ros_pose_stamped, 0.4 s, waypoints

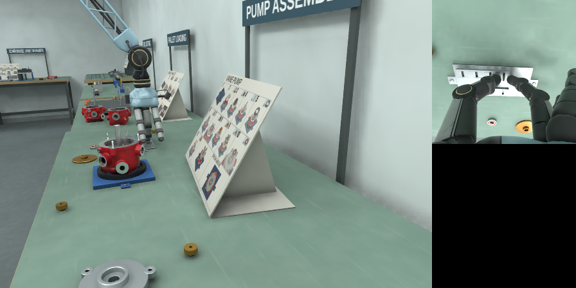R 690 99 40, 0 0 -100, -9 -100 0, 11, tips 0 -18 176, 30 125 157, 0 16 178, -30 125 157. Base. Camera 438 -1064 338, 40 87 -28, 90 -42 -2
pose: {position: {x: 0.6896, y: 0.0993, z: 0.0403}, orientation: {x: 0.999, y: -0.045, z: 0.002, w: 0.002}}
gripper: {position: 0.0111}
thumb: {thumb_x: 0.0000, thumb_y: -0.0182, thumb_z: 0.1758}
index: {index_x: 0.0303, index_y: 0.1245, index_z: 0.1570}
middle: {middle_x: 0.0000, middle_y: 0.0162, middle_z: 0.1781}
ring: {ring_x: -0.0303, ring_y: 0.1248, ring_z: 0.1568}
base: {forward: 0.0000, left: 0.0000, turn_left: 0.000}

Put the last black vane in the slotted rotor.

pose: {position: {x: 0.6902, y: 0.0986, z: 0.0378}, orientation: {x: 0.999, y: -0.047, z: 0.004, w: 0.000}}
thumb: {thumb_x: 0.0000, thumb_y: -0.0177, thumb_z: 0.1757}
index: {index_x: 0.0303, index_y: 0.1242, index_z: 0.1576}
middle: {middle_x: 0.0000, middle_y: 0.0163, middle_z: 0.1780}
ring: {ring_x: -0.0303, ring_y: 0.1253, ring_z: 0.1565}
base: {forward: -0.0002, left: 0.0000, turn_left: 0.000}
